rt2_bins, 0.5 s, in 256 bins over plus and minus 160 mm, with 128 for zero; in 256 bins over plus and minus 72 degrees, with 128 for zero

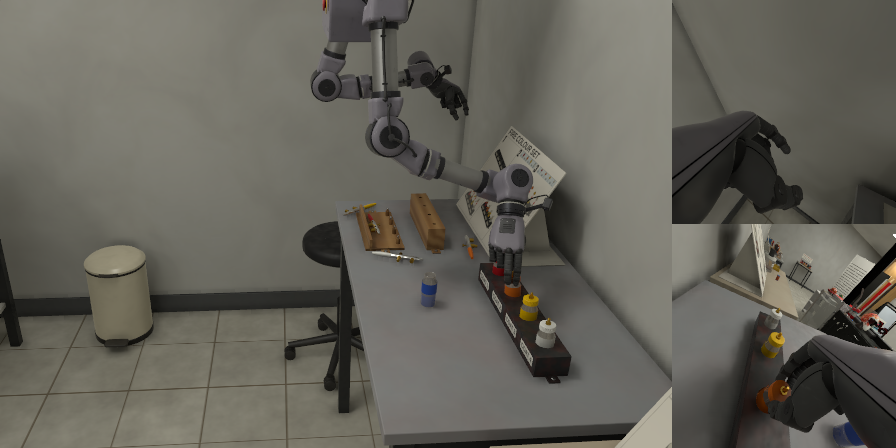R 316 -513 90, 6 -6 -100, -39 -92 3, 23, tips 17 27 124, 22 66 126, 5 65 125, -12 43 56, -28 40 51. L 388 299 252, 36 -30 -88, -64 -77 0, 28, tips 15 -17 125, 23 -76 126, 5 -43 74, -11 -40 66, -27 -38 59. Base. Camera -218 -1799 826, 9 91 -42, 100 -9 1

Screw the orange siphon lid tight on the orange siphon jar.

0 131 130 127 127 128 91 233 128 133 125 127 124 125 128 123 125 128 128 128 128 128 128 128 128 128 128 128 128 181 128 128 128 128 128 128 128 128 128 128 128 128 128 128 128 128 128 128
